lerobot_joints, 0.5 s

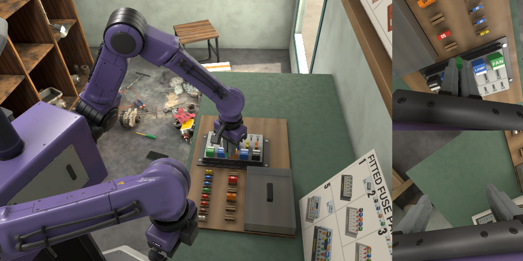R joints 140 6 55 78 115 98 -158, 489 2 293, 0 0 -100, 0 100 0, 94. L joints 157 8 -27 114 18 -49 57, 415 425 126, -1 0 -100, -97 26 1, 8. Torso joints 749. Base. Camera 701 -223 905, -39 61 -69, 88 47 -7
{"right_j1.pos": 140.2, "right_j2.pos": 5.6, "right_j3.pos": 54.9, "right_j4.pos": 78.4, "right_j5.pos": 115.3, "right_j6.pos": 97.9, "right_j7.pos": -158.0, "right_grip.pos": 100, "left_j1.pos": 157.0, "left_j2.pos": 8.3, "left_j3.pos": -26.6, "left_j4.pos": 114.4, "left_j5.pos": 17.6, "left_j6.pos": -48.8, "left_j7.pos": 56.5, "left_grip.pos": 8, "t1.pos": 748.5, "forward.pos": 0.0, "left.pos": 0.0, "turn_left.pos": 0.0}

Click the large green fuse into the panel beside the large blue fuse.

{"right_j1.pos": 140.2, "right_j2.pos": 5.6, "right_j3.pos": 54.8, "right_j4.pos": 78.3, "right_j5.pos": 115.3, "right_j6.pos": 97.9, "right_j7.pos": -158.0, "right_grip.pos": 100, "left_j1.pos": 154.7, "left_j2.pos": 11.1, "left_j3.pos": -37.6, "left_j4.pos": 111.9, "left_j5.pos": 22.9, "left_j6.pos": -49.1, "left_j7.pos": 66.0, "left_grip.pos": 0, "t1.pos": 748.5, "forward.pos": 0.2, "left.pos": 0.0, "turn_left.pos": 0.0}
